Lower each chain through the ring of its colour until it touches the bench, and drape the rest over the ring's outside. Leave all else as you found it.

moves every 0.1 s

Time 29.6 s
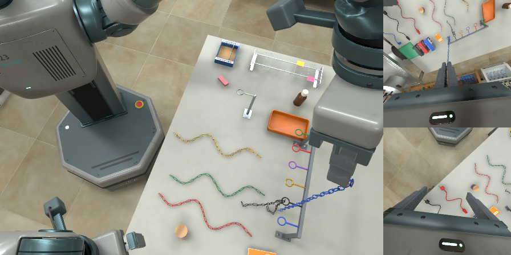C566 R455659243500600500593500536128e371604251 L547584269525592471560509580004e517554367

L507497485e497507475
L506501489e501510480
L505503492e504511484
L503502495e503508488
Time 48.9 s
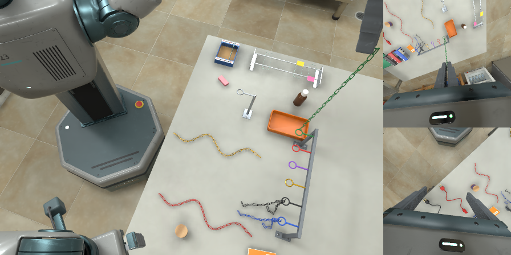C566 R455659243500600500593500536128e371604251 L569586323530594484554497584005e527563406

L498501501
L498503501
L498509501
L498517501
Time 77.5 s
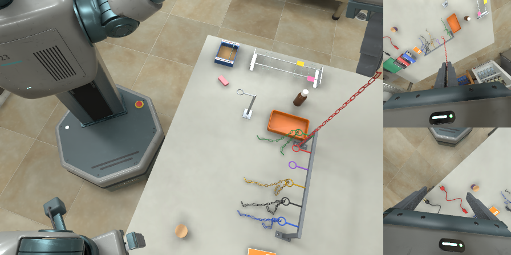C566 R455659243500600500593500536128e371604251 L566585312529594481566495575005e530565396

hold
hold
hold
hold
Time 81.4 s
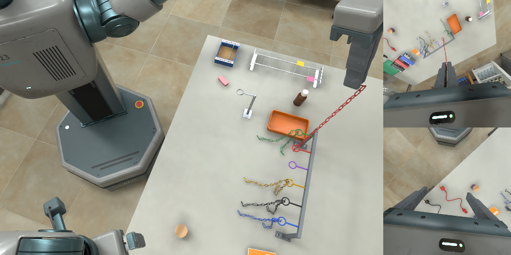C566 R455659243500600500593500536128e371604251 L566595312529594481566494575005e533570400

L498551501
L498550501
L498545501
L498537501e512523505
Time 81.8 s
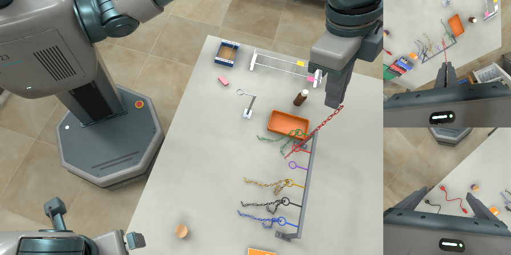C566 R455659243500600500593500536128e371604251 L566613312529594481566494575005e538579404

L497529501e510520503
L490521503500500501500
L482514506501500502500
L471512510502500503500
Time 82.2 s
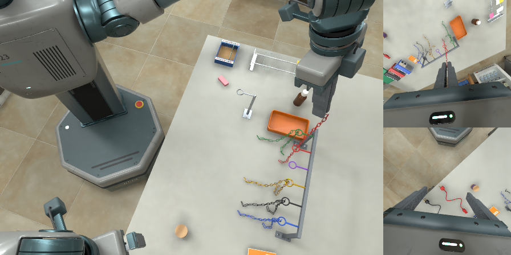C566 R455659243500600500593500536128e371604251 L564622313528594481566495575005e541585406

L462514514503500504500
L455520517503500504500
L450526518503500505500
L450534518504500506500
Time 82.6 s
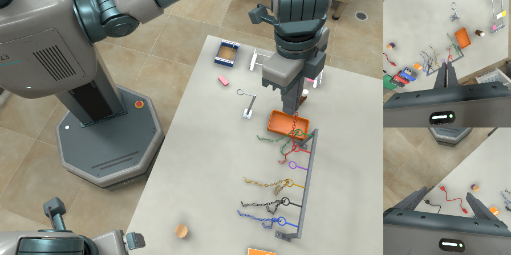C566 R455659243500600500593500536128e371604251 L550629317525596484566495575005e541588409

L453539517504500506500
L459545515504500506500e506517501
L464550512504500506500e508521499
L471555510504500506500
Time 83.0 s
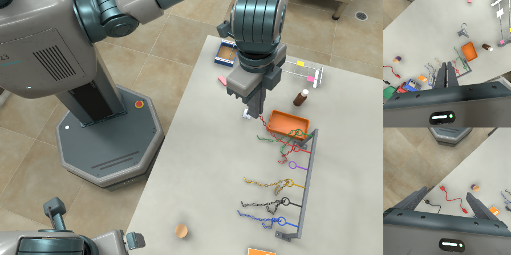C566 R455659243500600500593500536128e371604251 L535644322519598489566496575005e543593410

L478557508504500506500
L486559505503500506500
L494560503503500506500
L502561500503500506500
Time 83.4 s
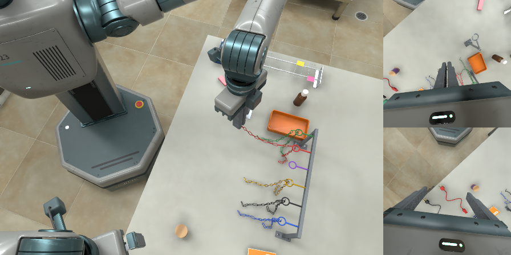C566 R455659243500600500593500536128e371604251 L530665323512599493566498575005e546601410

L509560498503500505500e506520492
L517557494503500505500e506518489
L524554492503500505500
L528547491502500504500
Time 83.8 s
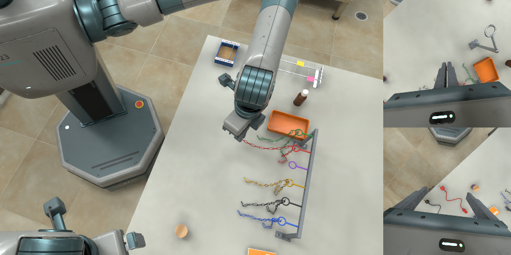C566 R455659243500600500593500536128e371604251 L535686322504600498566499575005e548607406

L529539491502500503500
L525527492501500502500
L519517493501500501500
L511508496
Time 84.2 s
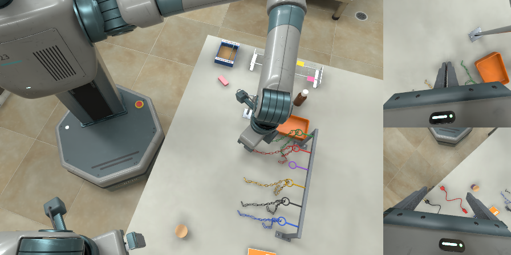C566 R455659242500600500593500536128e371604251 L544698319500600500566500575005e549608401

L505503498500500500500
L501499500
hold
hold
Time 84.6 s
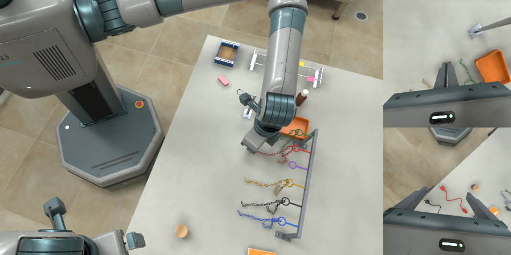C566 R455659243500600500593500536128e371604251 L545699319500600500566500575005e549607401

L499499501500499500510
hold
L499499500500500500500
hold
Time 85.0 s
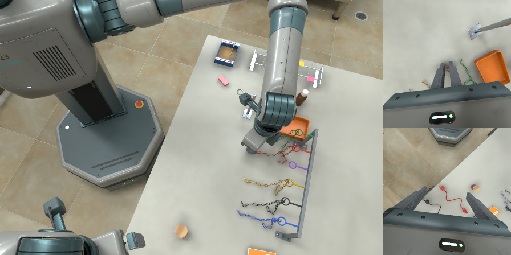C566 R455659243500600500593500536128e371604251 L545699319500600500566500575015e549607400

L499494500
L498487501
L498476501
L497465501
